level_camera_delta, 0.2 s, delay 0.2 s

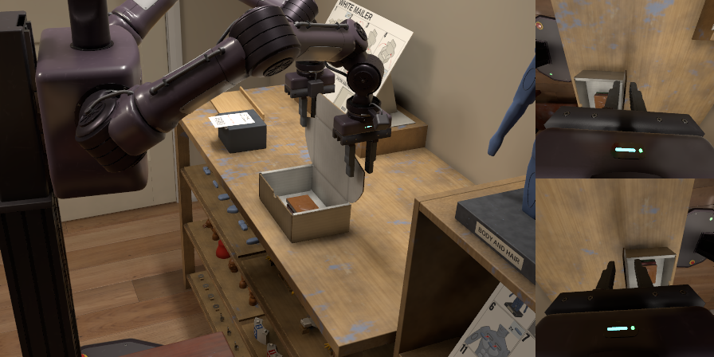R 201 651 1250, 2 100 1, -94 2 -35, 34. L 108 651 1499, 2 100 1, 94 -2 33, 17. Base. Camera 829, 1 48 88, 100 -1 0

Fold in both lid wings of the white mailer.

R500502500500500500466 L500503500500500500483 B500500500
